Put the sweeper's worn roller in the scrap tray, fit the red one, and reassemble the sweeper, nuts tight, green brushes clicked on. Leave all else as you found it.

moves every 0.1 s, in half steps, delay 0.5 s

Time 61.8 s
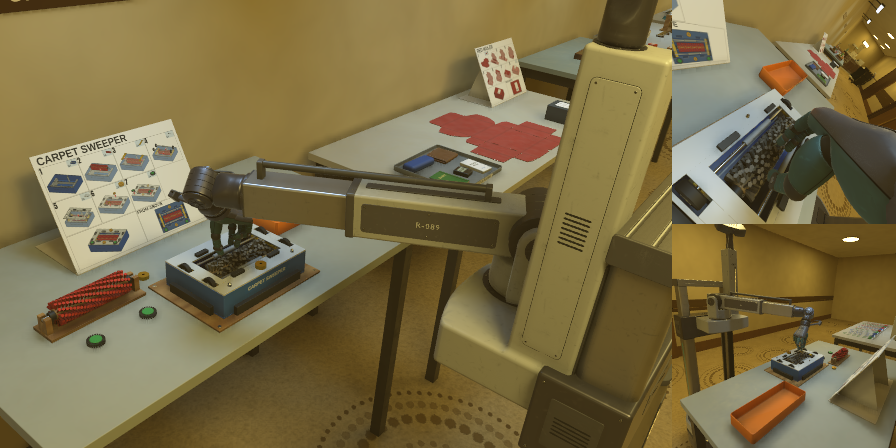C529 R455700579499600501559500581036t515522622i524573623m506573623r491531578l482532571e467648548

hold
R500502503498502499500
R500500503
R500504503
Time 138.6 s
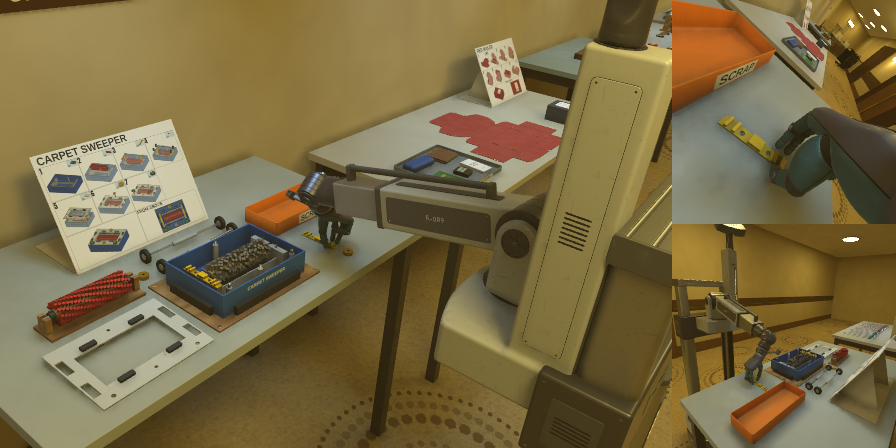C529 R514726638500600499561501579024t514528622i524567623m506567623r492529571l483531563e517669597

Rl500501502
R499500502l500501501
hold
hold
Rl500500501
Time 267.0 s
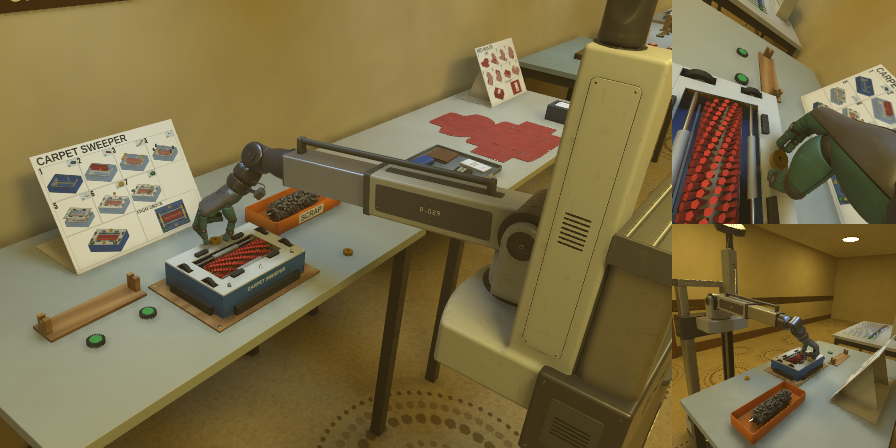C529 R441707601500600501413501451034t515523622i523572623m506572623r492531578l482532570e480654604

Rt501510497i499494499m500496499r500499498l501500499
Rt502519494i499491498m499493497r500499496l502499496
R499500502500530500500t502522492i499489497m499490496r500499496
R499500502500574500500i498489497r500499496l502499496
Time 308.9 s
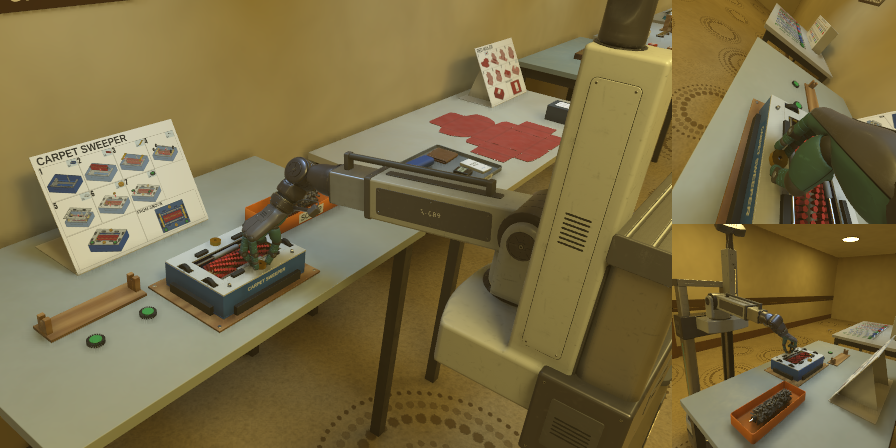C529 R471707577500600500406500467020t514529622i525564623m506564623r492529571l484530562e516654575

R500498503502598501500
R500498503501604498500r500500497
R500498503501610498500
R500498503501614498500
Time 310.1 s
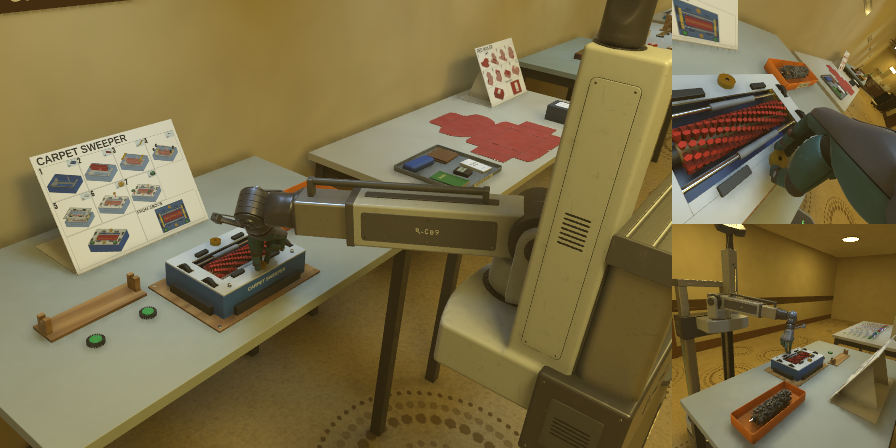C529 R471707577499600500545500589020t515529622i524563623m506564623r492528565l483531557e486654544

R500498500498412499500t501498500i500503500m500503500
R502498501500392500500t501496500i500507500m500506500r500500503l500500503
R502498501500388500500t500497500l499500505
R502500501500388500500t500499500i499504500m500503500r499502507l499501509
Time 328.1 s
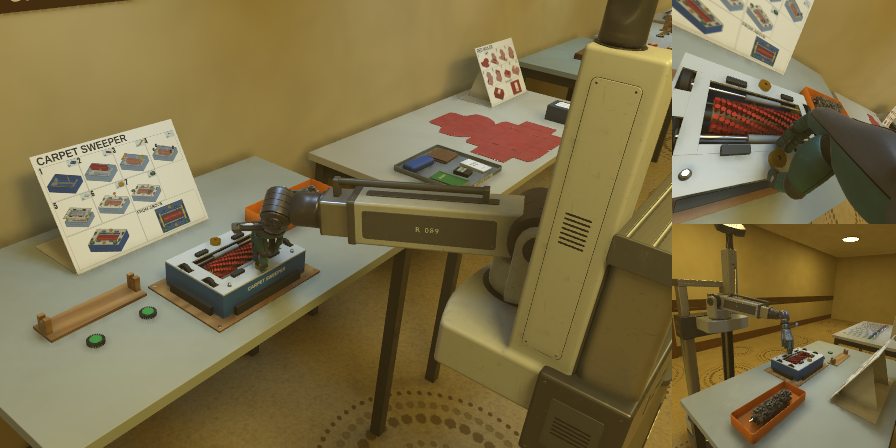C529 R471707577500600500474500597033t515523622i524571623m506572623r491532578l482532570e506654544

Rt500506500i500493500m500493500
Ri500495500m500496500
Rt500505500i500495500m500496500
R500500503t500503500i500499500m500499500
Rt501512496i499494499m500494498r500499498l501500499
Rt502522491i498489497m500489496r500499496l501499497
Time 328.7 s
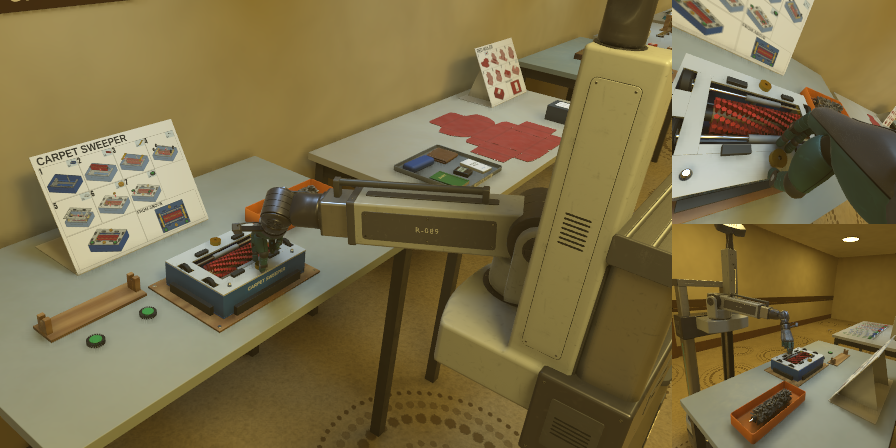C529 R471707577500600500474500597027t515526622i524568623m506568623r491532578l482532570e505654543

Rt503529487i498485496m499485494l502499496
Rr500499496l502499496
Rt503528487i497484495m500484493r500499496l502500496
Rr500499496l501499496
Rr500499496l501499496
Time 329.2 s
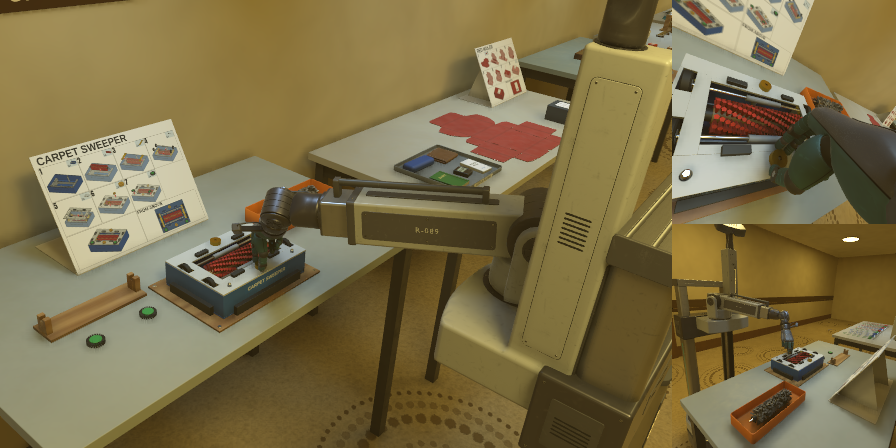C529 R471707577500600500474500597021t515530622i524565623m506567623r491531577l482532569e505654543

Rm499485494r500499496l501499496
R500502503500514500500i498484496r500499496
R500506503500536500500t503522490i499488497m499489496r500499496l500500498
R500508503498552499500t503522489i499491497r500500496l500501499
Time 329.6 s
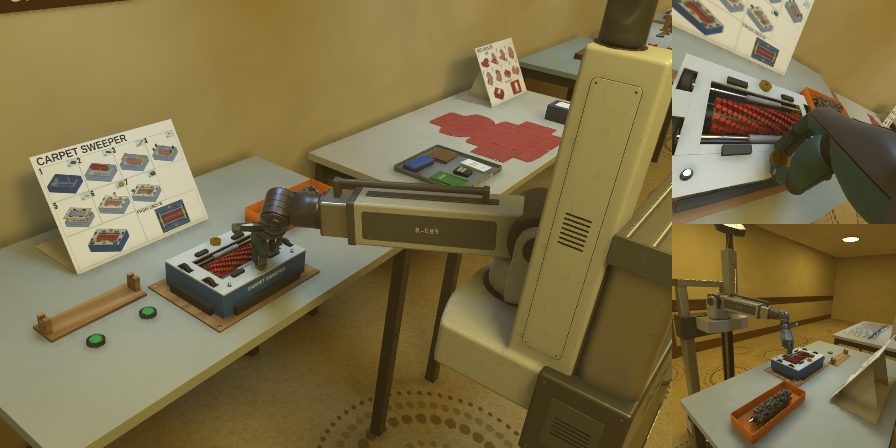C529 R471707577500600500474500597018t515532622i524565623m506566623r491530573l483531564e505654543

R500508503498556499500
R502508501498556499500t505518492i499494498m500491496r500500496l500501499
R503508503498558499500t505516493i499496499m500492497
R503508503498558499500t505514494i499497499m500493497r500500497
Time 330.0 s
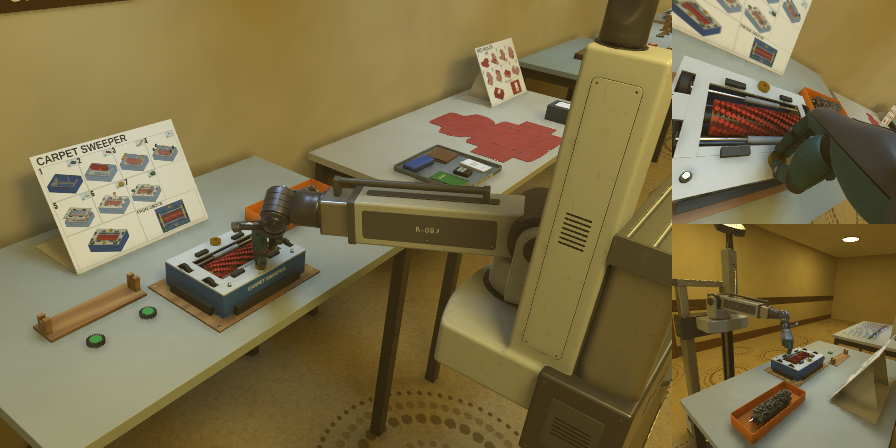C529 R471706577499600501481499598010t515536620i523559622m506563621r492529569l484530559e502653543

R503508503498558499500t505512495i499498499m500494498
R500500503500478500500i499499500
hold
R503502500500482500500
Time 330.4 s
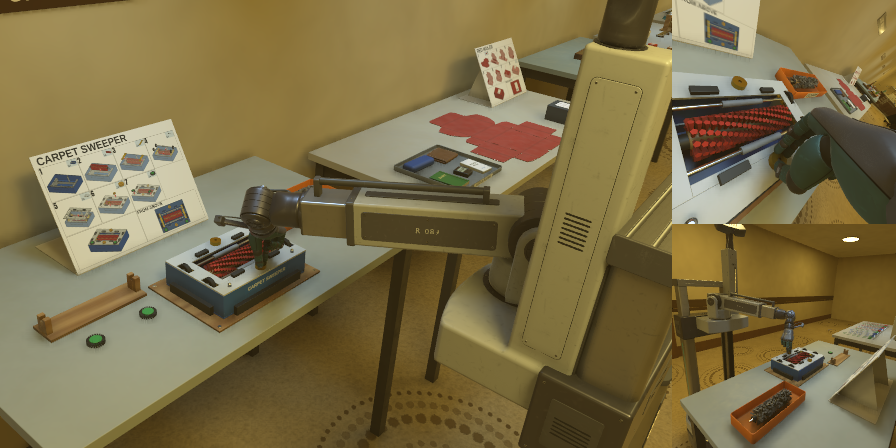C529 R470706577499600501521499598008t512537620i524557621m506562621r492529565l483531557e491654542

R499502502i499497499
hold
Rt503509497i499499500m499496499r500500499l500500502
Rt502500499i500505500m500502500r500500503l501500506
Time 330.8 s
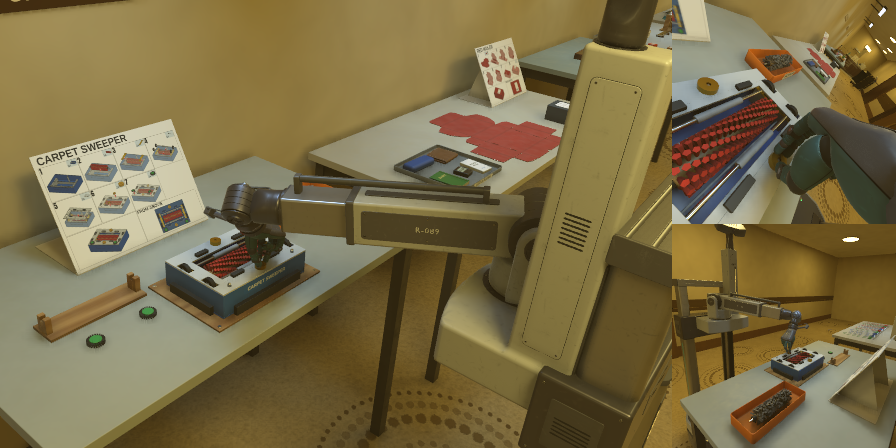C529 R471706577499600501527499596009t514536620i523558622m507562621r492529564l483531556e491653542

Rt502490501i501512501m500509501r499502510l500500508
Rt501486502i501514501m500511502r499501508l500500508
Rt500485502i501514501m500510501
Rt500492501i500506500m500504500r500501503
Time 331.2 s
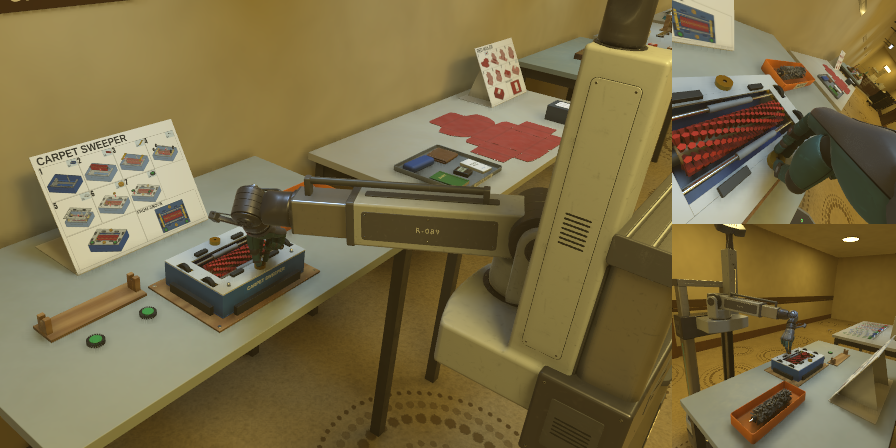C529 R471706577500600501527499596009t514536620i523558622m506562621r492529564l483531556e491653542

Rt500497500i500501500m500501500r500501503l500501502
Rr500501503l500501502
R500496503t500501500l500501502
R500490503l500501504
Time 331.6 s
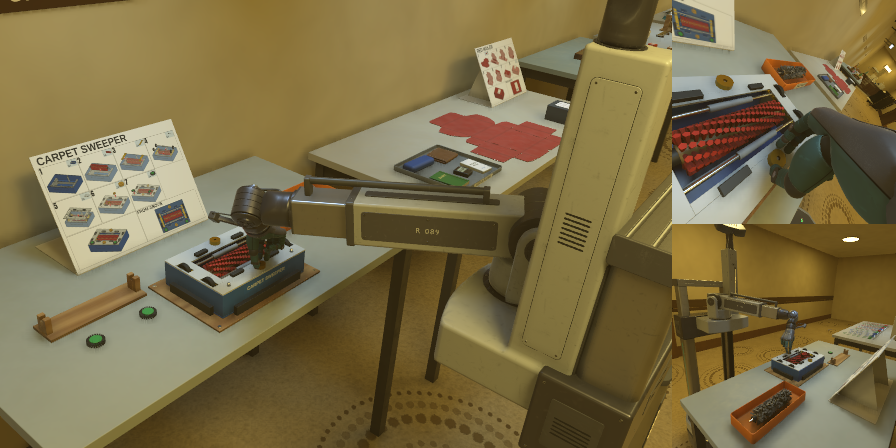C529 R470707577500600501527499596033t515524622i524572623m506572623r491530574l482531565e491654542

R500482503r500500501
R500476503
R500478503
hold
hold
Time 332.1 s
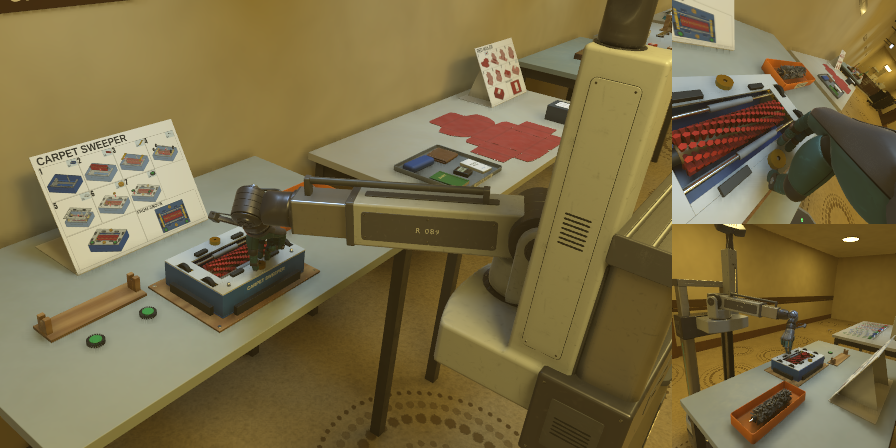C529 R470706577499600501528499596036t515522622i524573623m506573623r491531577l482532568e491653542

hold
Rt500499500i500501500m500499500
Rt500492501i499509500m499492497
Rt500481502i496520499m499479489
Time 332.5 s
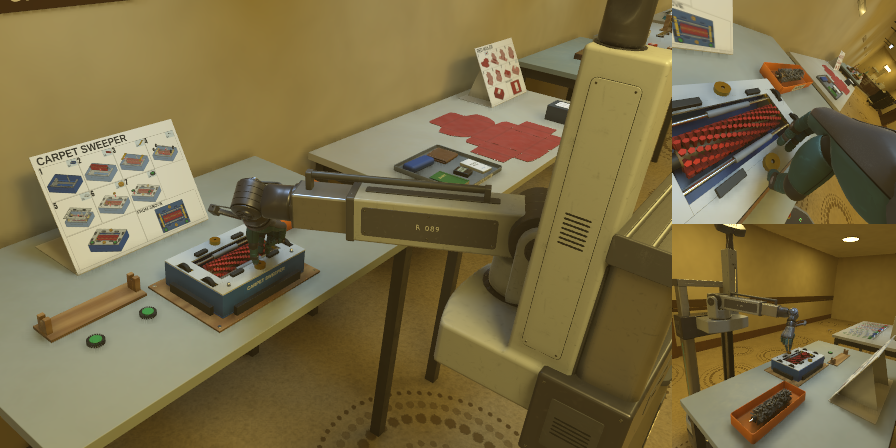C529 R470702577500600501527499596036t515522622i524573623m506573623r491531579l482532570e491649542

Rt500473501i493525497m500469473
Rt500476499i494520496m500476472
Ri496511496m501488480
Rm501494489
Rm501496494
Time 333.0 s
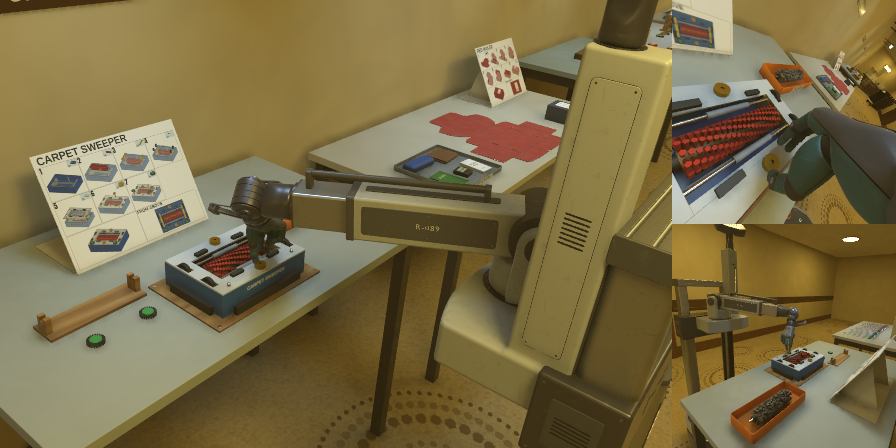C529 R470702577500600501528499596040t515518622i523579623m506568621r491531579l482532570e491649542

hold
R487500497500494500500t500503500i499497501m500499498
R462500483500484500500t500507500i499494502
R431500469500472500500t500510500i500491503
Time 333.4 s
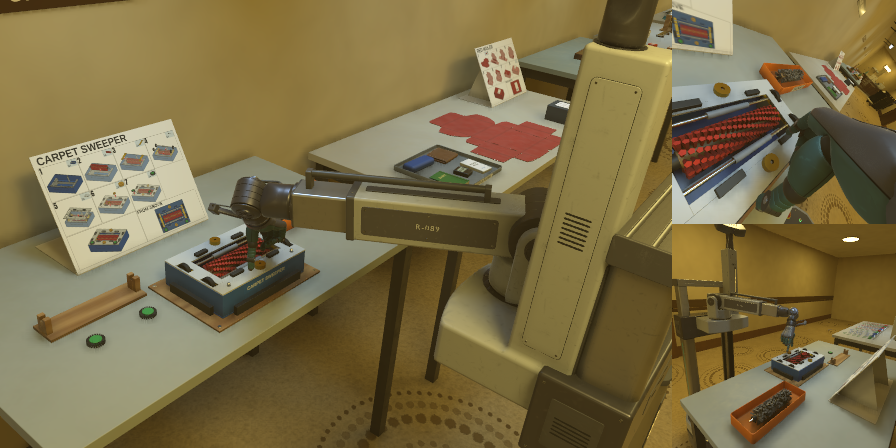C529 R470702577500600501528499596065t515491622i516603619m506540592r491531579l482532570e491649542

R406502458498462499500t500511500i500490503
R392502451497456500500t500510497i500490497
R386502448499454502500t500511489i500490490
R386502448499454502500t500510487i500490485
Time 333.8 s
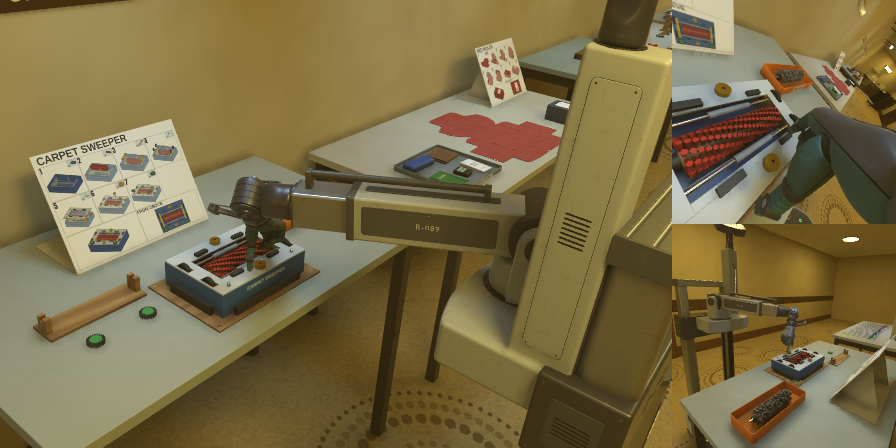C529 R468702576500600501524499597062t515492622i515602619m506536587r491531579l482532570e489650541

R386502448499454502500t501509488i501491487
R389506448499450502500i501496494
R396514452499446502500t500501499i500501500
R412536461499456502500t500505499i501495498m500499498r500500498l500500499
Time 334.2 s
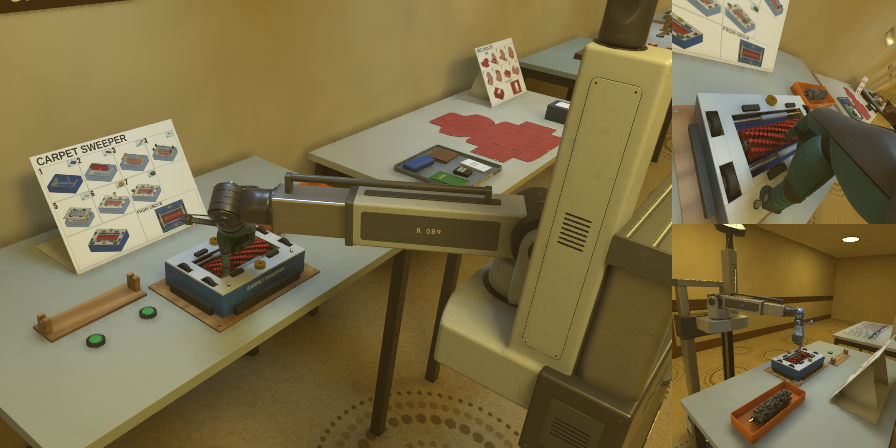C529 R448702566500600500496500600041t515506620i515588621m506536587r491531579l482532570e475650533

R434566472499476502500t500502499i500499498m500500501r500500499l500500501
R460580482t500504499i500497500m500500499l500500501
R482578493t500500499i500501500m500501501
R497556500t500499500
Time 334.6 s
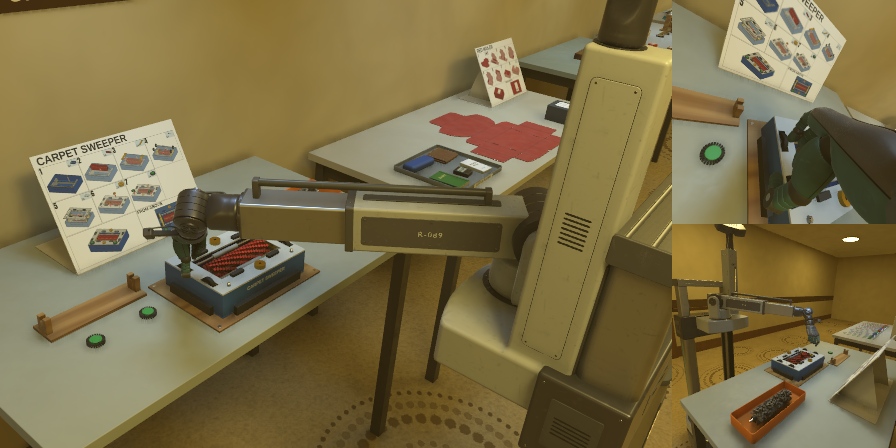C529 R424703555501600500461500592026t516516607i516579606m506536587r491531579l482532570e461651527

R502524504m500500501
R502504504
hold
hold
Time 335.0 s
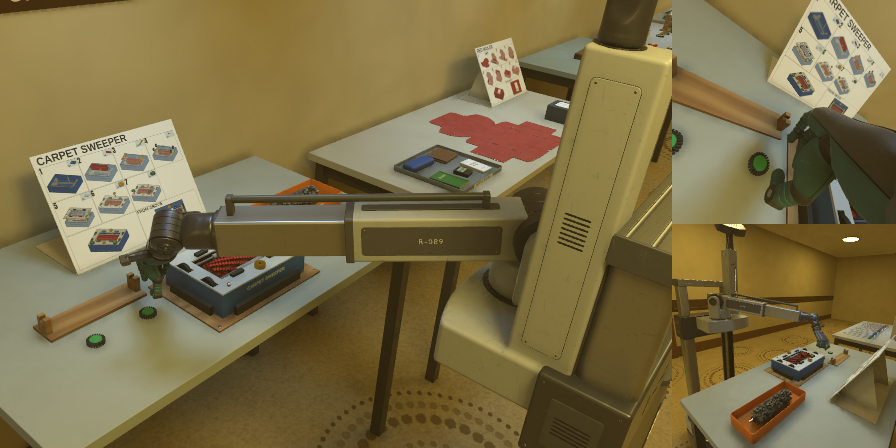C529 R411717549501600500447501585022t516520606i516577606m506536586r491531578l482532570e453664525

R500524500
R500546500500502503500
R499542502
R499524502
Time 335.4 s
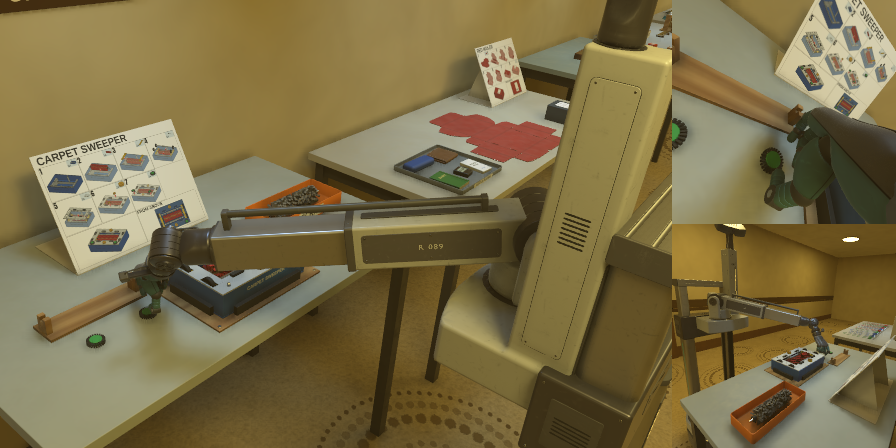C529 R411722549500600500447500585023t516518606i516577605m506536587r491531578l482532570e454667525

R500510503
hold
hold
Rt501503499i501496500
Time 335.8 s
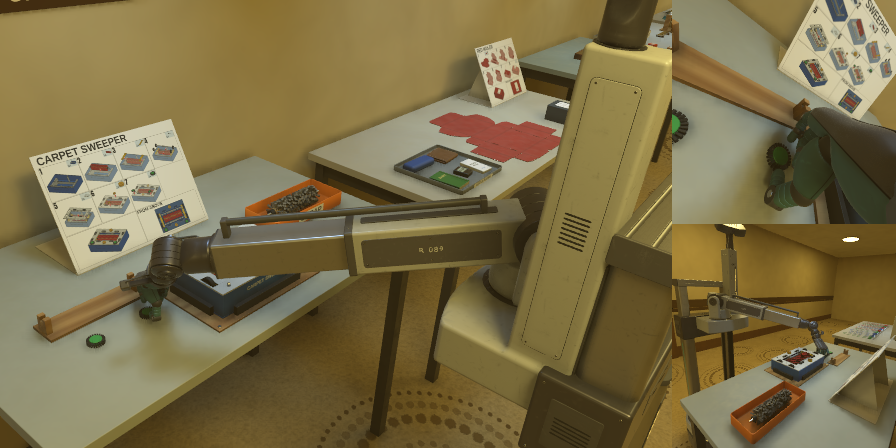C529 R411729549499600500448500585023t516518606i516577605m506536587r491531578l482532570e454673525

Rt501506498i500495500
Rt501504498i501495500
Rt500504499i500495500
Rt500501500i500497499
Rt500504499i501494497m500499497r500499497l501500498
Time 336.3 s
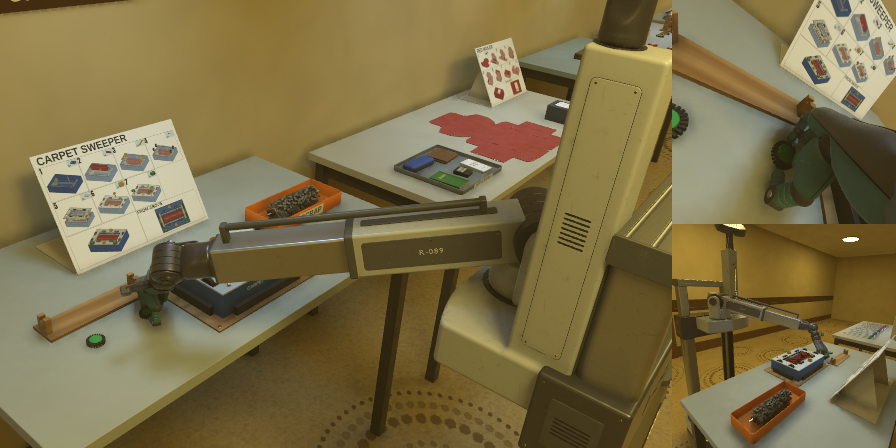C529 R411730549499600500448500585023t516518606i516577605m506536587r491531578l482532570e453675525

Rt501508498i502491496m500498496r500499496l501499496
Rt501509498m500498496r500499496l502499496
R502496501t501510497i501490497m500498496r500499496l502499496
R502488501m500498496r500499496l501500496
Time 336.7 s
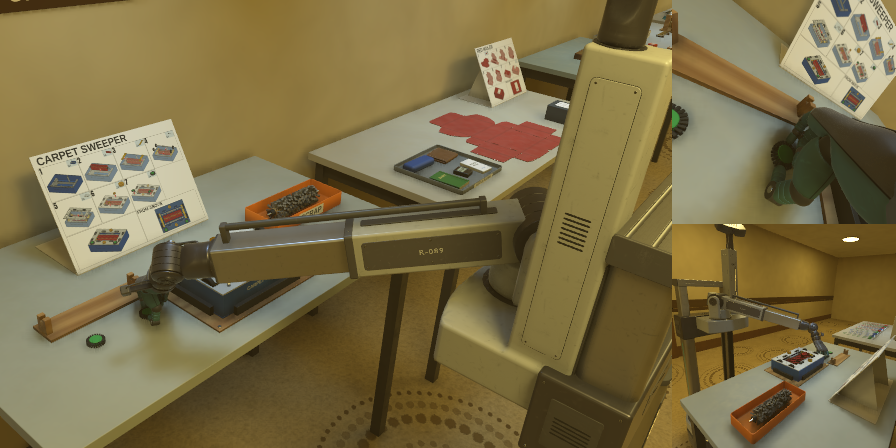C529 R411730549499600500448500585017t517522605i517573606m506536587r491531578l482532570e453675525

R500474503m500499496r500499496l501499496
R500458503m500499496r500499496l501499496
R500462503m500499496r500499496l501500496
R500480500m500499496r500499496
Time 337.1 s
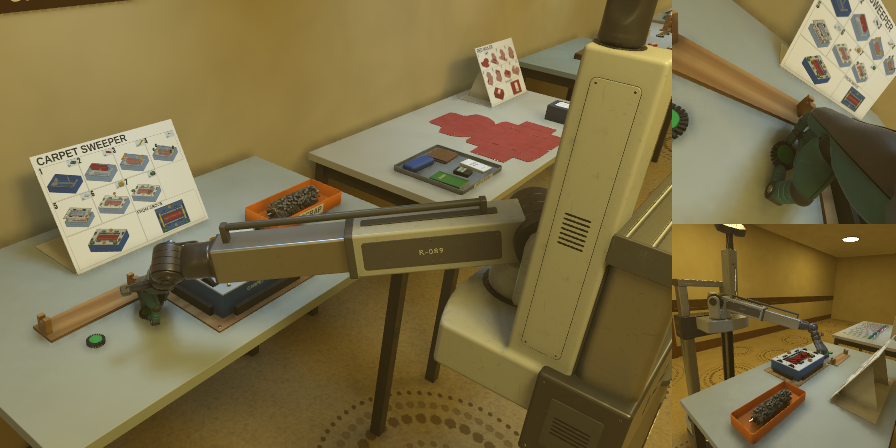C529 R411730549499600500448500585015t517523605i518571605m506534583r491530575l483531566e454674525

Rm501499496r500499496
R500500503m501500496r500500496l500500498
hold
hold
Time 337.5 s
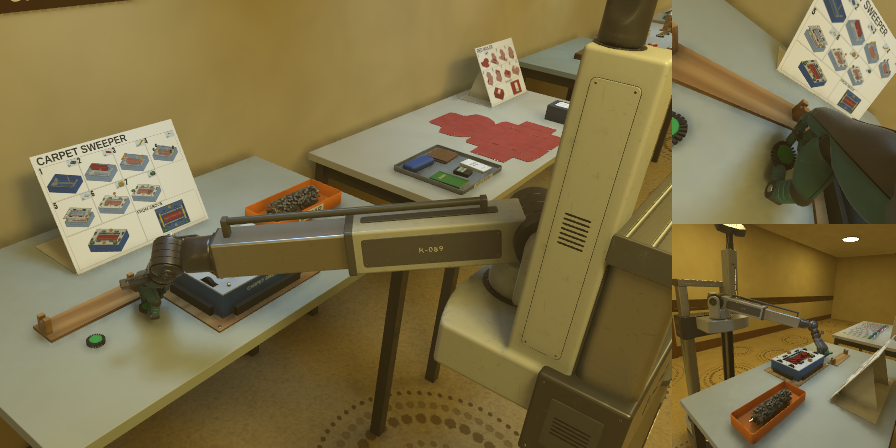C529 R411724549499600500448499585014t517523605i517571605m506532578r492529570l484530560e454668525

R502470501m500501498r500500497
R505440504
R521420516
R543418530500504500500
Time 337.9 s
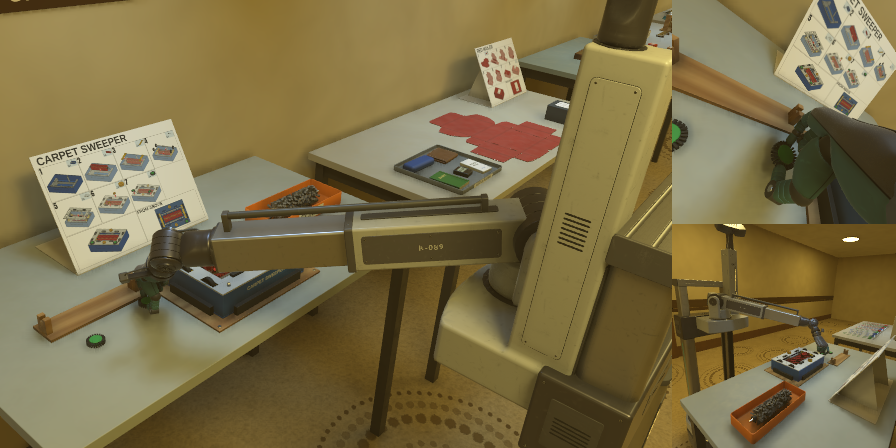C529 R411723549499600500448500585013t517523605i517571605m507532573r492528566l484531557e454668525

R568442543498524499500
R585470555498546499500
R598490564501552498500
R605498568501550498500
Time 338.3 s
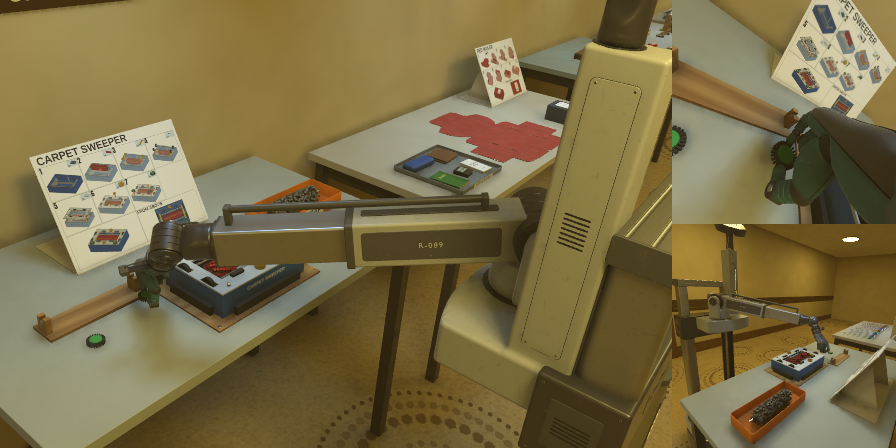C529 R412715549499600500448500585014t517523605i517571605m507533571r492528565l484531556e456659526

R608502570500548497500
R608502570498546499500
R607502572501546498500
R610502572501546498500
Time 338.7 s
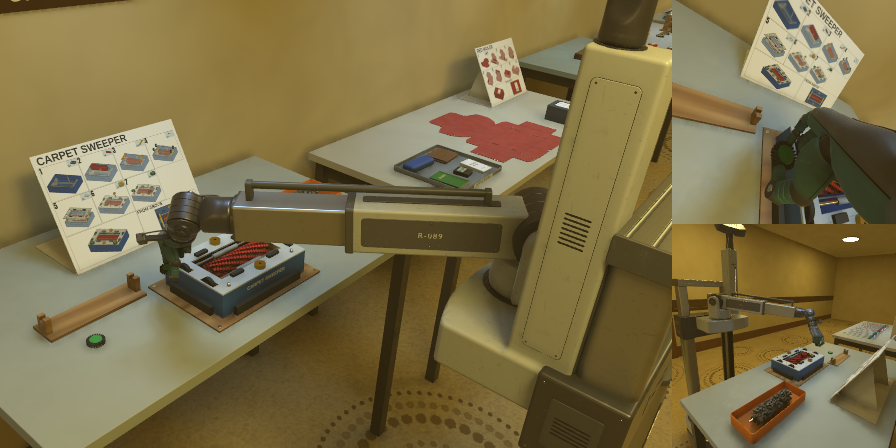C529 R427704559499600499468500595014t517523605i517571605m507533570r492528565l484531556e467651531

R608502570500546497500
R608502570500546497500
R608502570500546497500
R601506567500544497500
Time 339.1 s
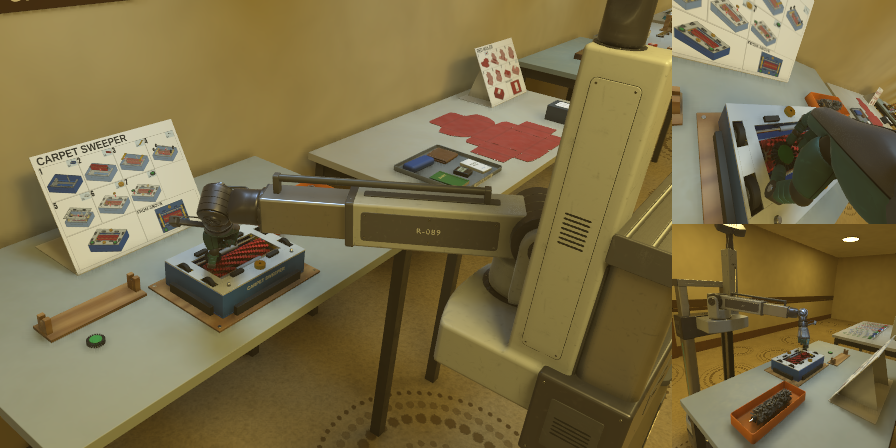C529 R451704574499600499502501600014t517523605i517571605m507533570r492528565l484531556e480651542

R579516553501534498500
R549526535501522498500
R522524517
R506514508
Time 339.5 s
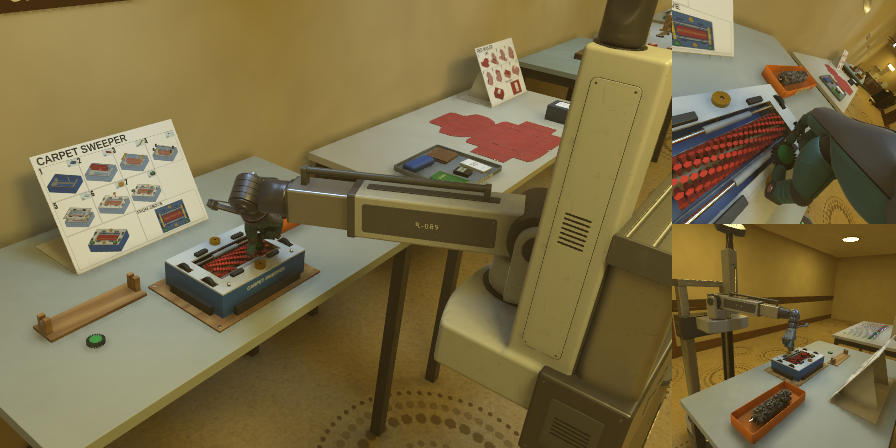C529 R474704588499600499535501594014t517523605i517571605m507533570r492528565l484531556e493651554

R500506503500502500500
hold
hold
R500502500
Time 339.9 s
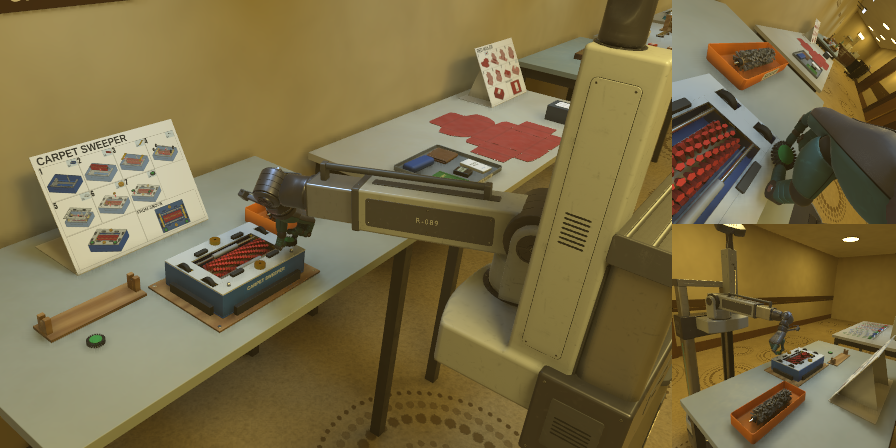C529 R489708598499600500555501584014t517523605i517571605m507533570r492528565l484531556e499654562

R500504500500500497500
R500506500
R499508502
R500510503
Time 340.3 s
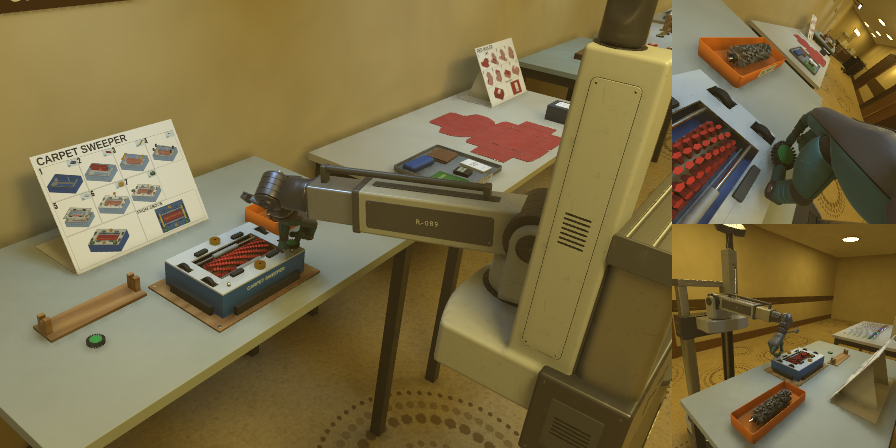C529 R489708598499600500555501583014t517523605i517571605m507533570r492528565l484531556e499655562

R500510503
R500510503
R500510503
R502510501
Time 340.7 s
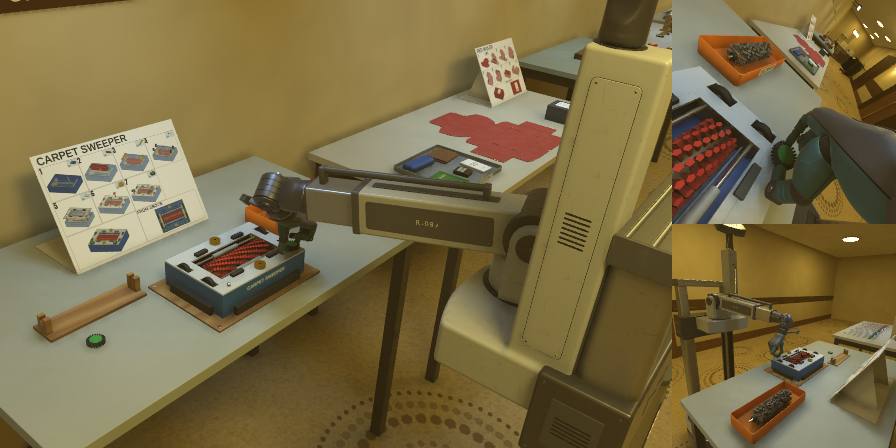C529 R489710597501600500555500583014t517523605i517571605m507533570r492528565l484531556e498656561

hold
hold
R500500503
hold
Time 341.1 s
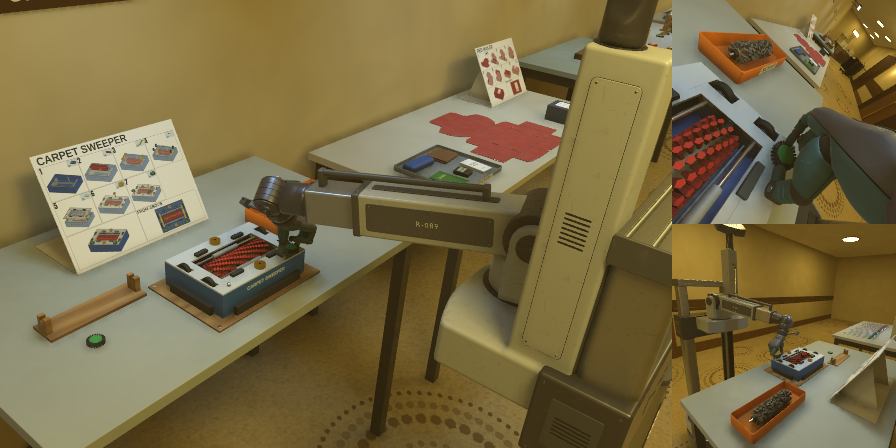C529 R489712597501600500555500583014t517523605i517571605m507533570r492528565l484531556e498658562

hold
hold
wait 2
Rt499506498i501494498
Rt500502500i500499500r500500499
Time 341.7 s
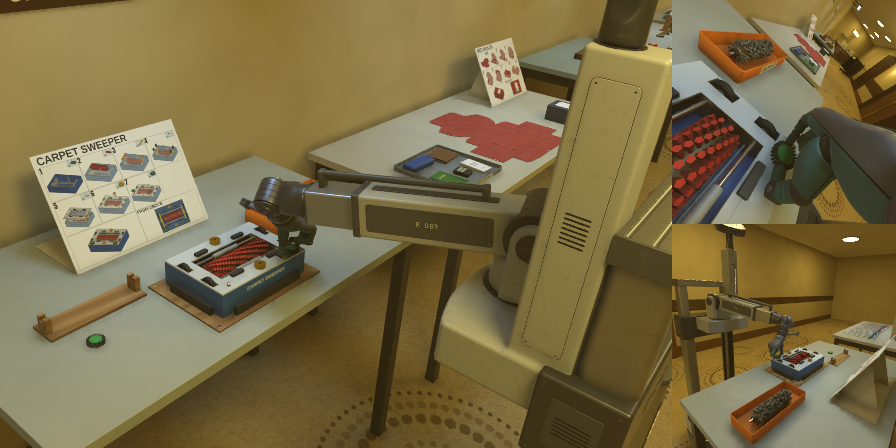C529 R489712597501600500555500583015t518522605i517572605m507533570r492528565l484531556e498658562

Rt500499500i500501500r500499500
Rr499500500
Rt500499500i500501499r500500499
Rt500499501i500501500r500500499
Rt499496502i499504500
Rt498495502i499504500m500501506r500501504l500499504
Rt499497501m499502509r500501506l499500508
Rm499502509r500500506
R499498502m499502508r499502506l499502509
R499484502t500500499m500502507r499502505
R503474505501500498500t500501499m500501506r500502504l500501505
R511478520505500497500r500501502
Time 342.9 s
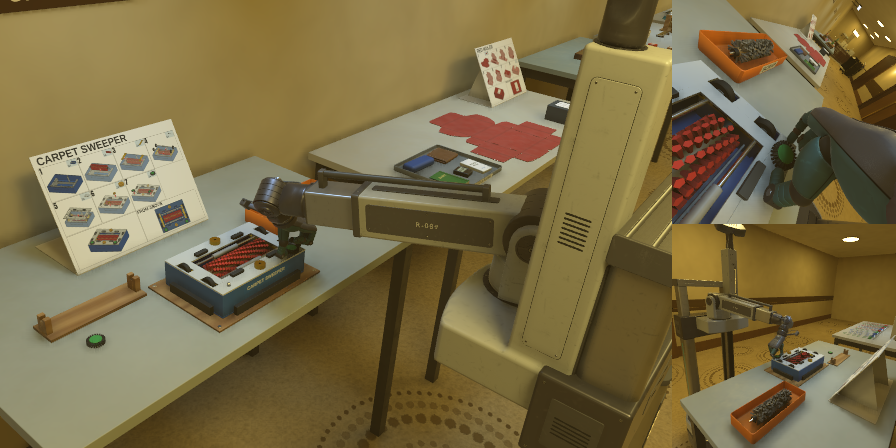C529 R489712597500600500555500583022t516518606i516577605m507533574r492528568l483530558e499658562

R516490530507500495500r500501501l500501502
R516504530507500495500l500501502
R513512525507500495500
R507514514
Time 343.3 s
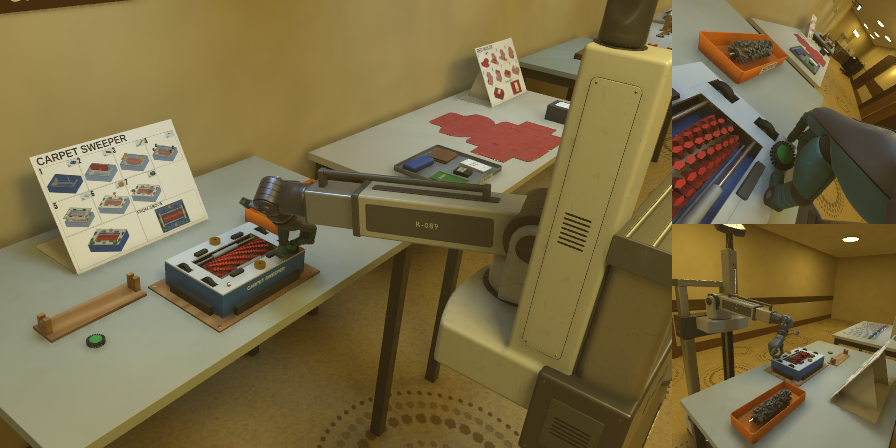C529 R489710597501600500555500583024t516518606i516577605m506536584r491530576l482531568e499655562

R503516505
R500522503
R499524504
Rt500498501
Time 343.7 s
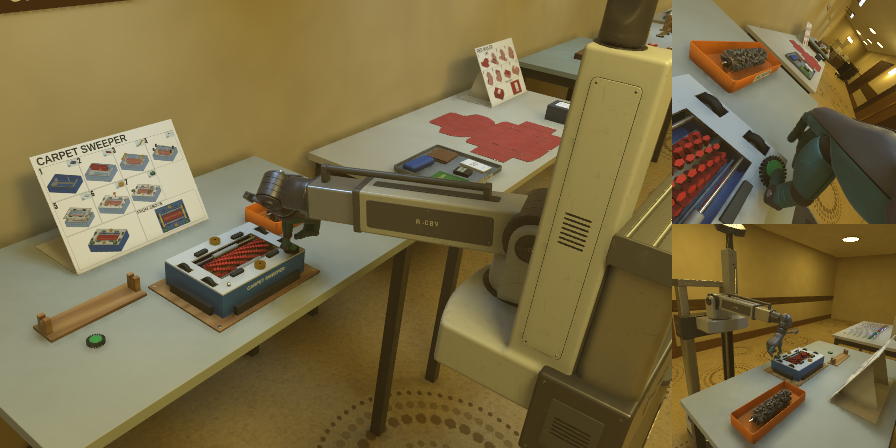C529 R492708603504600505555494583023t516519606i516578605m506536587r491531578l482532570e500657564

hold
R502522504t501497502
Rt502496502
R502518504
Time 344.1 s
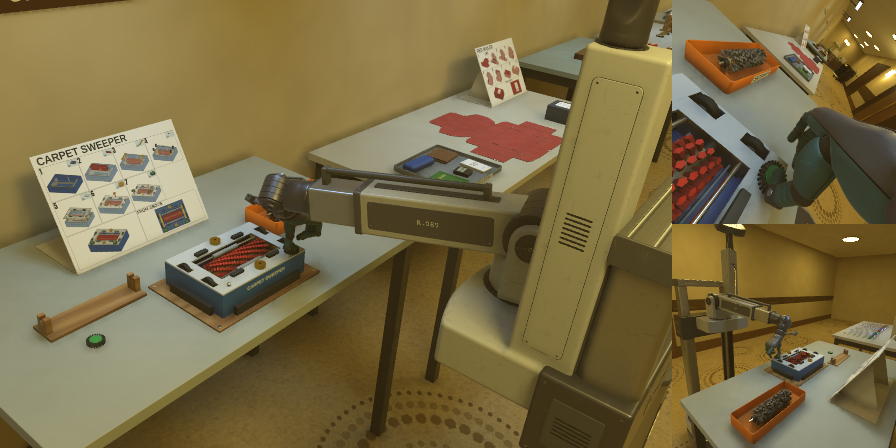C529 R492709603504600505555494583021t516520605i516578605m506536587r491532578l482532570e500657565

R502506504t502496502
R500490503t502496502
R499478502
R500472500t501500500
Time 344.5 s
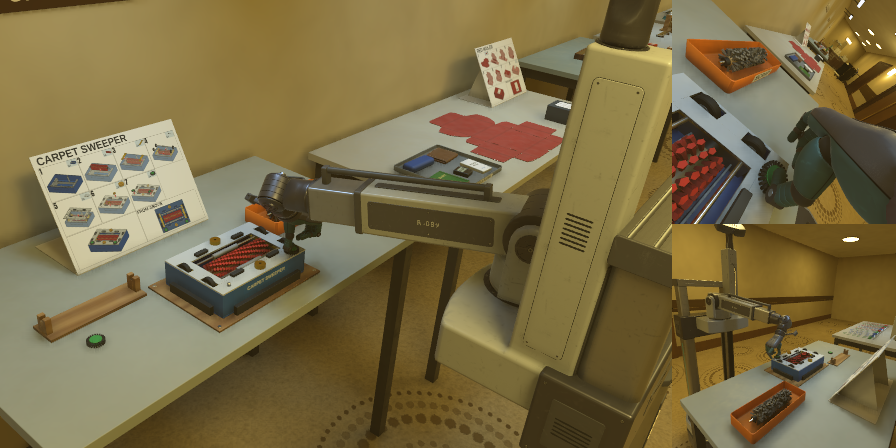C529 R492709603503600504555495583022t515520605i516578605m506536587r491532578l482532570e500657565

Rt499502499
R500496503
Rt499502499
R500500503
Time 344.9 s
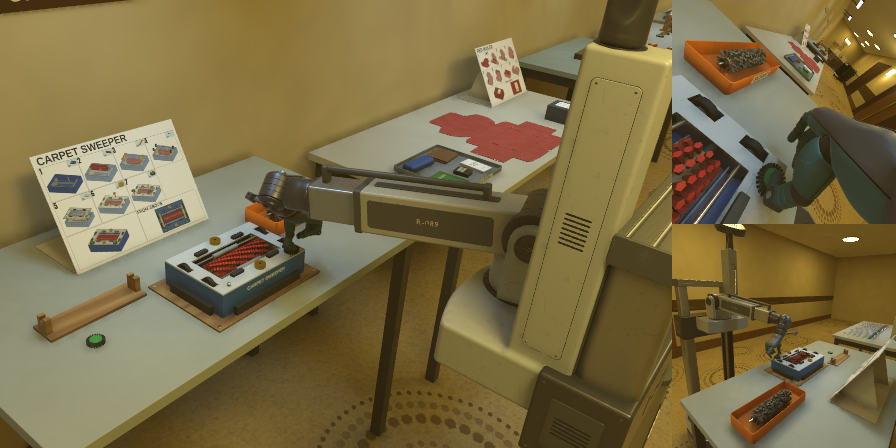C529 R492707604504600505555494583026t517516607i516578605m506536587r491532578l482532570e500655565

R494500498500496500500
R475500481500486500500
R449500461500476500500
R425498443497466500500
R409498431497458500500
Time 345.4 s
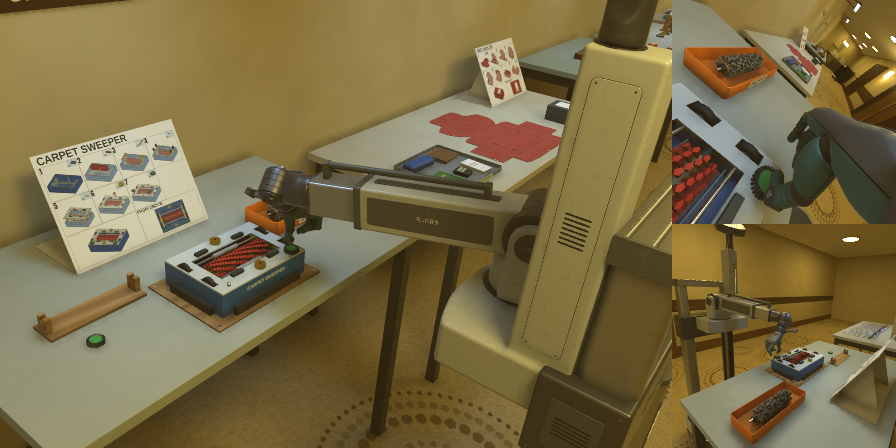C529 R492705604505600506555493583023t516518606i516578605m506536587r491532578l482532570e500654564

R403498426497456500500
R404498425497454500500
R402498423496454502500
R401498425496454502500
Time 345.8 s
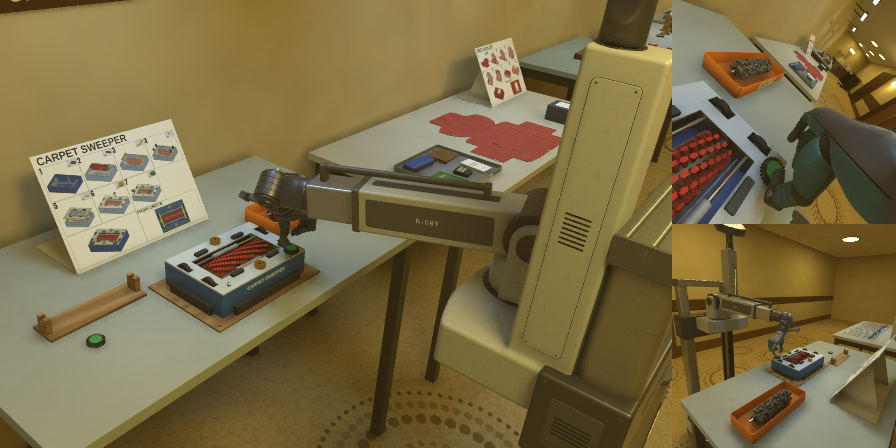C529 R485705598504600506544493590023t516518606i516578605m506536587r491532578l482532570e496653556

R401498425496454502500
R401498425496452502500
R403498426496452502500
R403498426497454500500
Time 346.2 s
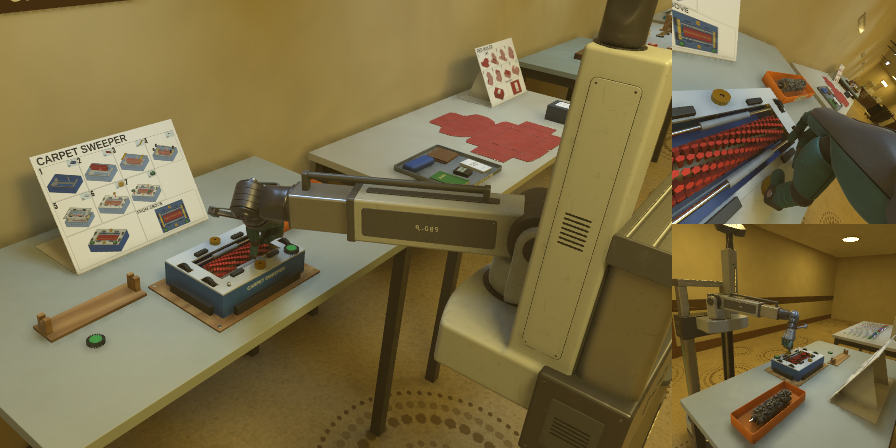C529 R464704581503600506512494599023t516518606i516578605m506536587r491532578l482532570e486653542

R404498425497456500500
R404498425496454502500
R403498426496454502500
R401496425496454502500
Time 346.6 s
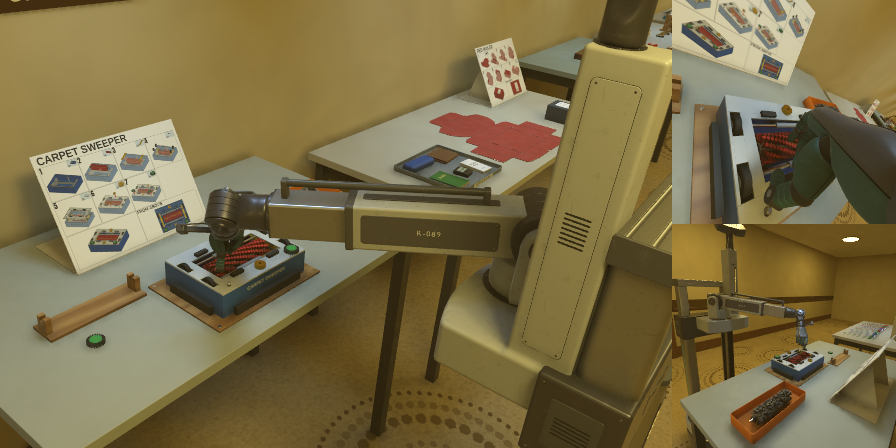C529 R440704563501600504474496596023t516518606i516578605m506536587r491532578l482532570e475652531

R403496426496454502500
R406500429496452502500
R413508435496450502500
R424524444496454502500
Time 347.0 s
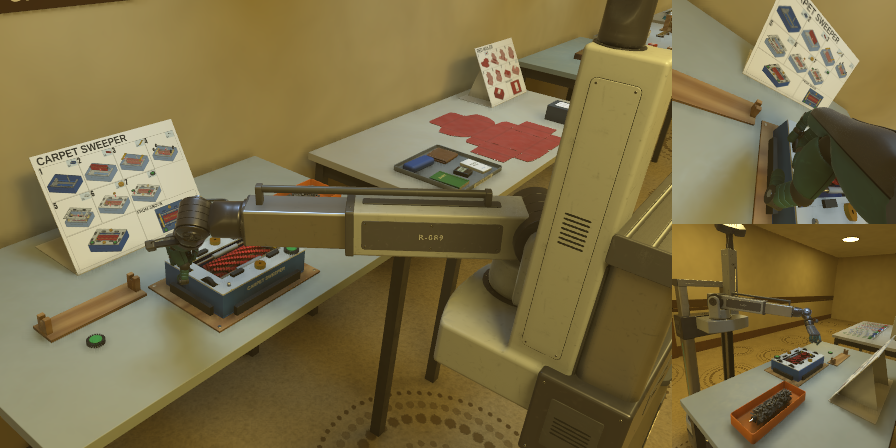C529 R422703548501600503447498585023t516518606i516578605m506536587r491532578l482532570e463651521

R443554459496472502500
R460576473
R479578487
R494564498
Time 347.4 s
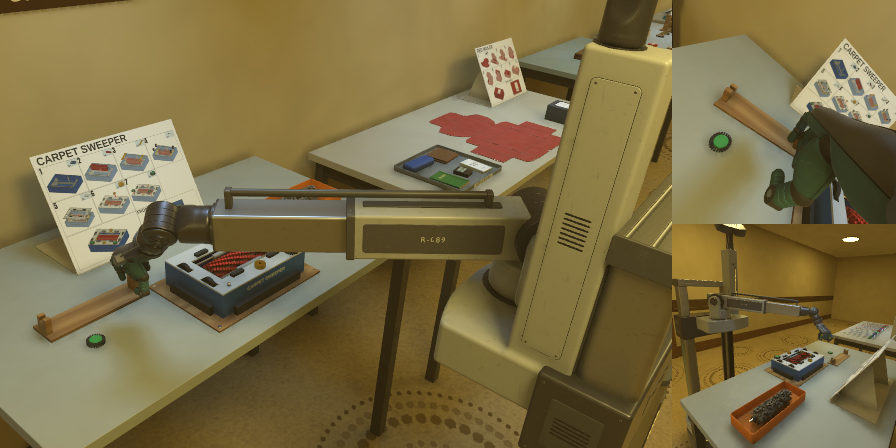C529 R399704530501600501418500558023t516518606i516578605m506536587r491532578l482532570e449652515

R502534501
hold
hold
hold
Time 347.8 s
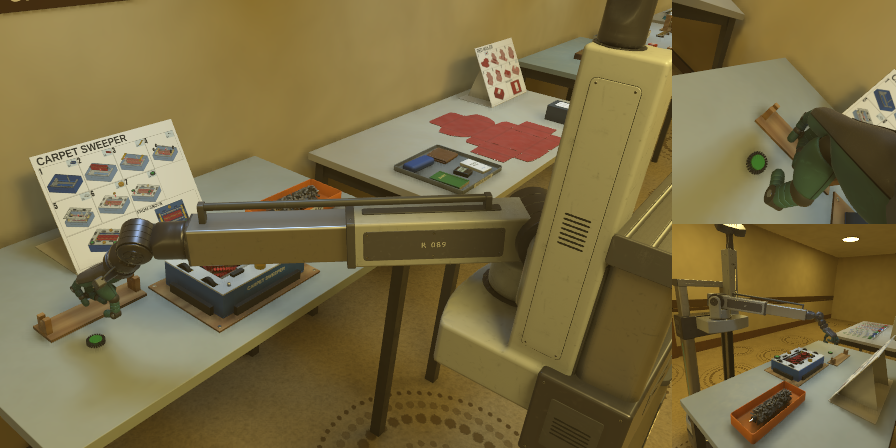C529 R390716523500600500412500547023t516518606i516578605m506536587r491532578l482532570e441663512

hold
R499524502
R499546502
R499542502
